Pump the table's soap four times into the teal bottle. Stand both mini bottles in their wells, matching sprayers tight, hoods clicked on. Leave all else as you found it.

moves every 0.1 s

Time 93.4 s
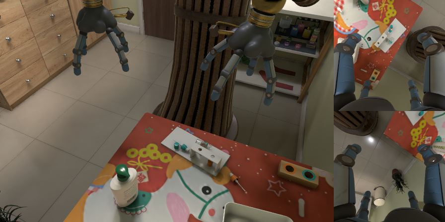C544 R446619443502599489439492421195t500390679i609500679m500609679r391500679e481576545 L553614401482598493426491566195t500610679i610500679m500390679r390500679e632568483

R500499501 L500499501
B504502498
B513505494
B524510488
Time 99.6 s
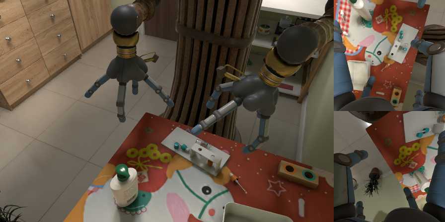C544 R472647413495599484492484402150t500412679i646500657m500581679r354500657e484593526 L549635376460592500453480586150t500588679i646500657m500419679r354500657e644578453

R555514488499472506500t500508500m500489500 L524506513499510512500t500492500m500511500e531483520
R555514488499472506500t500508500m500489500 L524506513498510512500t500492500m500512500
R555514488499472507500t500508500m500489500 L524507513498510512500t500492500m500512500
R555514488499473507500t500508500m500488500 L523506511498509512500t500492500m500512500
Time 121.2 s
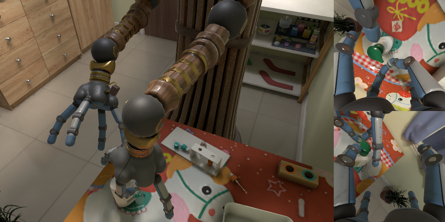C544 R446641363488557419401500515195t500390679i610500679m500609679r390500679e483593522 L480653339486599504561506579011t500515679i616500677m500485679r384500677e545576424

R496504476 L490499513498504499500
R496503479 L493500509499503500500
R498502485
R499500491 L501498501500500500500
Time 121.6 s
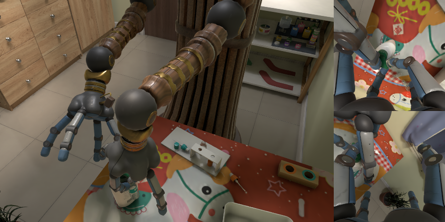C544 R444642354488558419401500515195t500390679i610500679m500609679r390500679e479593512 L478654342486599503563506577011t500515679i616500677m500485679r384500677e545577427

hold
L501499501
hold
hold
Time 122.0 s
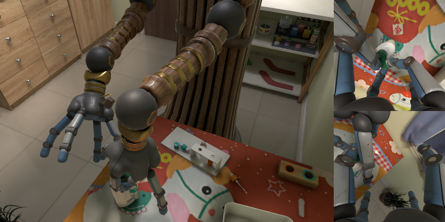C544 R444642354488558419401500515195t500390679i610500679m500609679r390500679e479592512 L478653342486599503563506577011t500515679i616500677m500485679r384500677e545577427

R501503501
R501508501
R502512501
R501514501 Lt500492495m499511494
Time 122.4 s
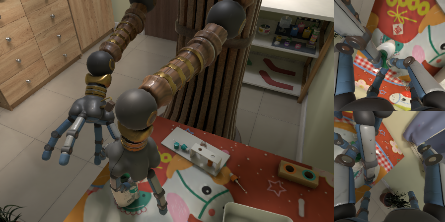C544 R444645353488557419401501515195t500390679i610500679m500609679r390500679e479592511 L478653342486599503563506577011t500515679i616500677m500485679r384500677e545577427

R501516501
R501516502
R501514502
R501511503502500504500t500503501
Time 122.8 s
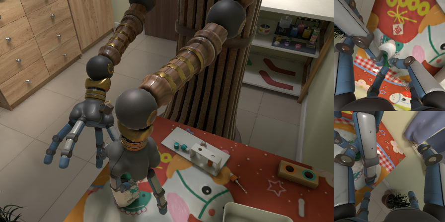C544 R444648353490556418401505515195t500387678i610500679m500609679r390500679e478592510 L478653342486599503563506577011t500515678i616500677m499484679r384500677e545577426

Rt500504501
Rt500505501
Rt500506502
Lm501511494
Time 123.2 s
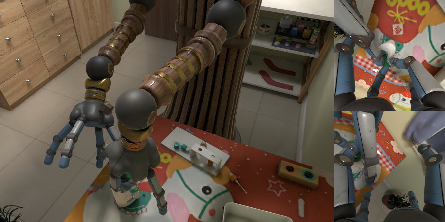C544 R444649353490556418401505515195t500388678i610500679m500609679r390500679e478592511 L478653342486599503563506577011t500515678i616500677m499484679r384500677e545577426

hold
Rt500506502
R501508502t500506502
Rt500507503
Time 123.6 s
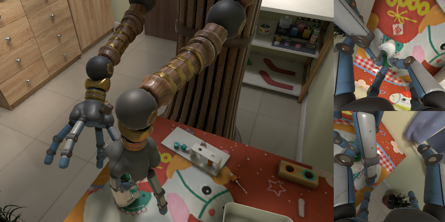C544 R444649353490556418401505515195t500389678i610500679m500609679r390500679e478592510 L478653342486599503563506577011t500515678i616500677m500484679r384500677e545577426

R501504502
R501496503t500507503
R501489502
R501485501
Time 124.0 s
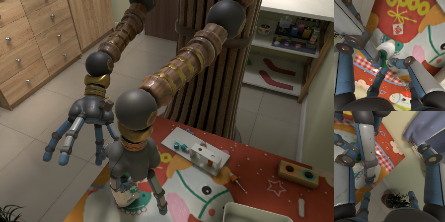C544 R445645353490557419401503515195t500393680i610500679m500609679r390500679e479592511 L478654342486599503563506577011t500515678i616500677m500484679r384500677e545577426

R501487501
R501492501t500498499
Rt500496498
Rt500495498
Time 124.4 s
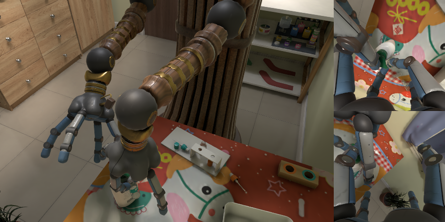C544 R445642354488557419401500515195t500392679i610500679m500609679r390500679e479592512 L478653342486599503563506577011t500515678i616500677m500484679r384500677e545577427

hold
hold
hold
hold
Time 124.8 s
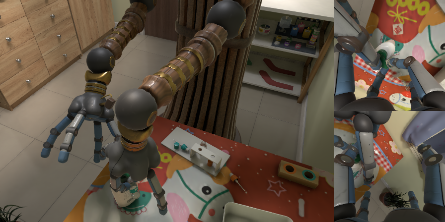C544 R445642354487557419401500515195t500390679i610500679m500609679r390500679e479592512 L478653342486599503563506577011t500515678i616500677m500484679r384500677e545577427

hold
hold
hold
R500504501
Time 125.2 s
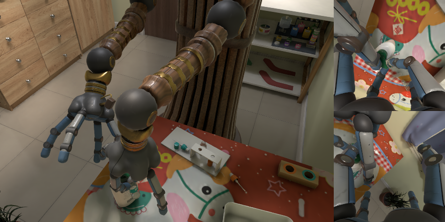C544 R445642354487557419401500515195t500390679i610500679m500609679r390500679e479592512 L478653342486599503563506577011t500515678i616500677m500484679r384500677e545577427

R500510501
R500514501
R501515501
R501517502
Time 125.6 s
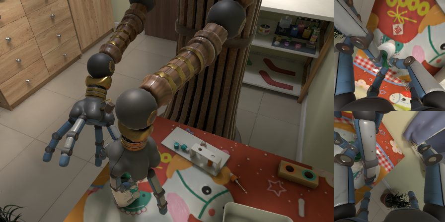C544 R444647353489556418401502515195t500388678i610500679m500609679r390500679e479592511 L478653342486599503563506577011t500515678i616500677m500484679r384500677e545577427

R501516502t500502501
R501513502
R502509503t500504502
R502500503t500505502
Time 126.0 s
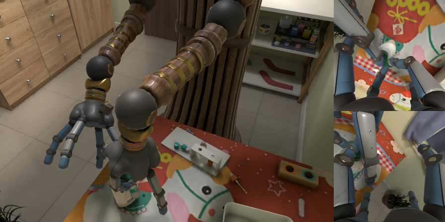C544 R444648353490556418401505516195t500388678i610500679m500609679r390500679e478592511 L478653342486599503563506577011t500515678i616500677m500484679r384500677e545577426

R502492503t500506502
R501487502t500505502 Lm501512493
R501485501t500504502
R501489501
